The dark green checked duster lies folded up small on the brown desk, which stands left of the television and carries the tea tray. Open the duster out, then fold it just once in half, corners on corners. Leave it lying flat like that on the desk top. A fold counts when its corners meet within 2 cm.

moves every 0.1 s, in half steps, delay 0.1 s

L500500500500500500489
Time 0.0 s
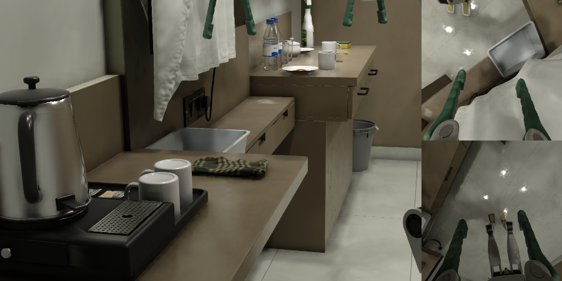C514 R621549795500600500588500547124e692449804 L515549733500600500412500453124e530452664

L509504473498506500500e507492479
L526508430494516499479e523476450
L536512400494520499500e525482426
L536512392492522498485e526486422
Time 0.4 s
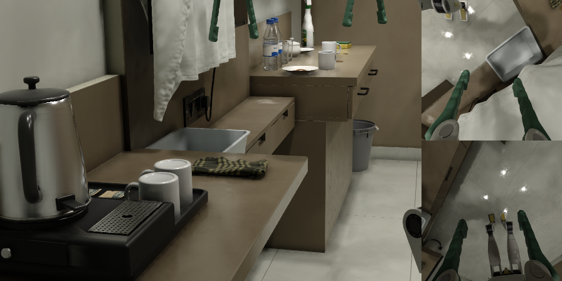C514 R621549795500600500588500547124e692449804 L519550723500600497408499460104e532449659

L532516393493522496500e527492428
L527518395491522496486e535484435
L521520396490522498500e538484442
L514522396490522498489e531494442
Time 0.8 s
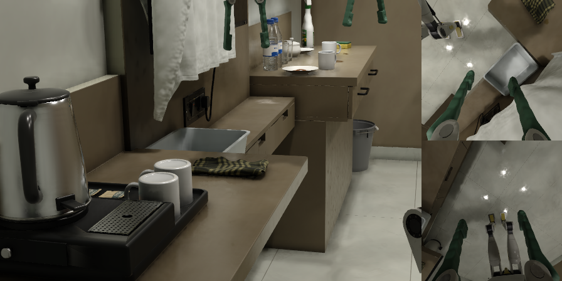C514 R621549795500600500588500547124e692449804 L526554700502600493403500476082e538447642

L506528398490522498500e524506446
L495532398488522499492
L487536399487522501500
L477538403487522501492
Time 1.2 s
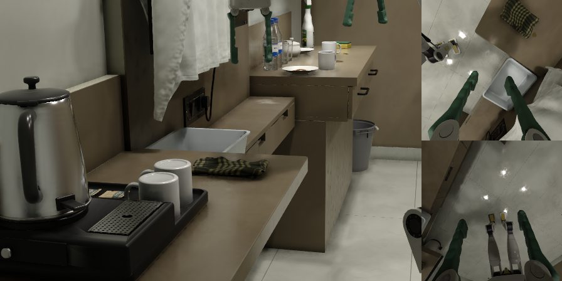C514 R621549795500600500588500547124e692449804 L526560678501599486400500492067e544448629

L473544404487522501500
L467548405489522501492
L462552408489524501500
L459554411487524503496
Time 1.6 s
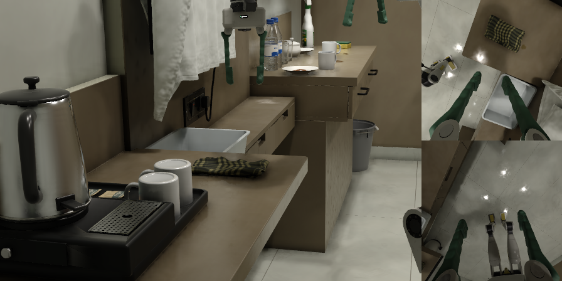C514 R621549795500600500588500547124e692449804 L520570657498598479400500509052e548450622

L460558415487520503500
L459560419489518503497
L458562421489516503500
L460564422488514505500
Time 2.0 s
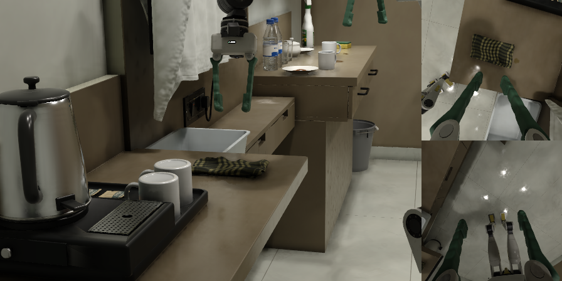C514 R621549795500600500588500547124e692449804 L512583639493596471403501524046e546454620

L469548443493510504500
L484520475497504503500
L495502497
hold
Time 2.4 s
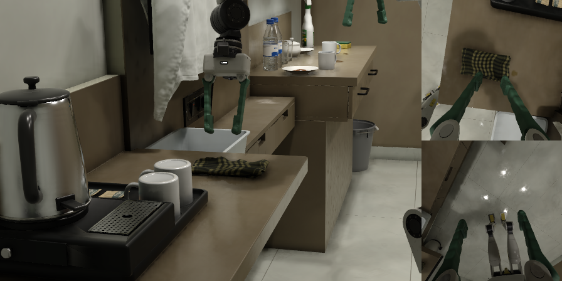C514 R621549795500600500588500547124e692449804 L507591629490594468404500529046e542459620

hold
hold
hold
L500500502
hold
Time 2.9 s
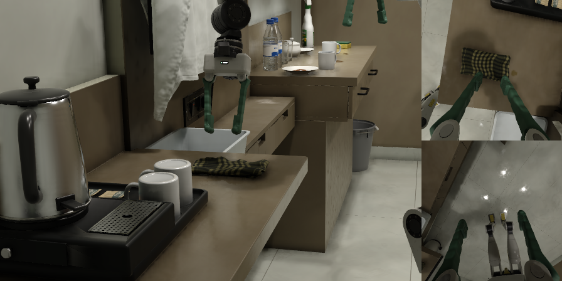C514 R621549795500600500588500547124e692449804 L507591629490594467404500529046e542459620

hold
L497504497
L493524488
L487544478
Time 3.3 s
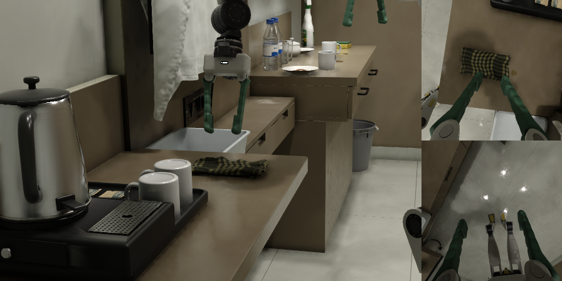C514 R621549795500600500588500547124e692449804 L507591629490594467404500529046e542459620

L484554473
L486554476
L491546485
L497534495
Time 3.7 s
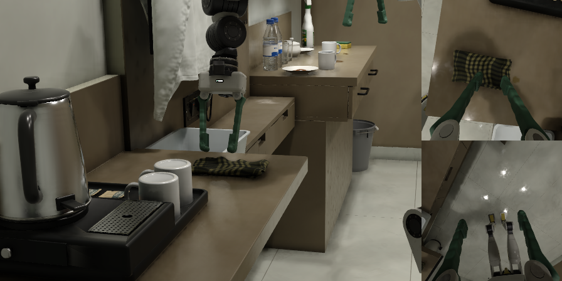C514 R621549795500600500588500547124e692449804 L504602624490594467404500529046e538466621

L500522500
L501516502
hold
L500502500
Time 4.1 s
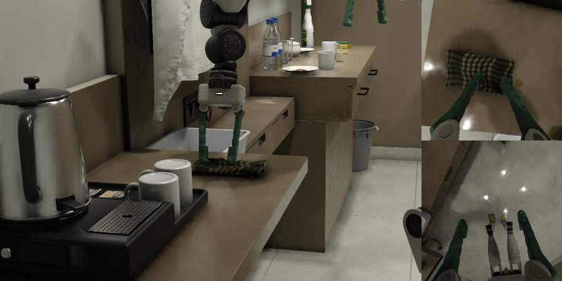C514 R621549795500600500588500547124e692449804 L503607624490594467404500529046e536470621

hold
hold
L491502496
L482502489
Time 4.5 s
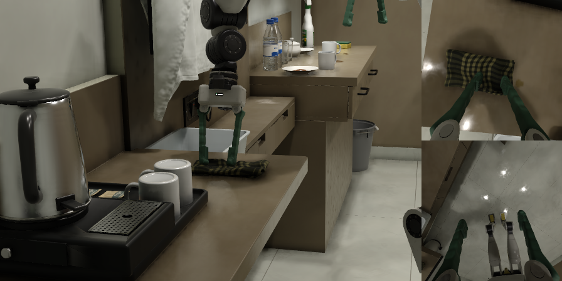C514 R621549795500600500588500547124e692449804 L503608624490594467404500529046e536470621

L470504482
L464504478
L475502485
hold
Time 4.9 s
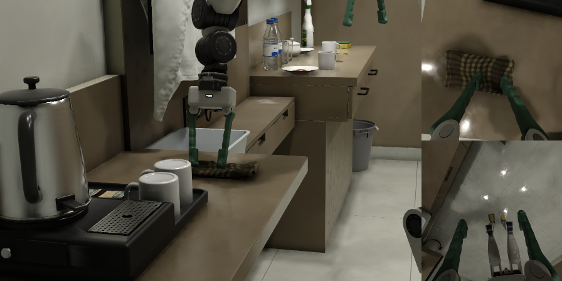C514 R621549795500600500588500547124e692449804 L497608620490594467404500529046e535471622

hold
hold
hold
L481504487
L459504475
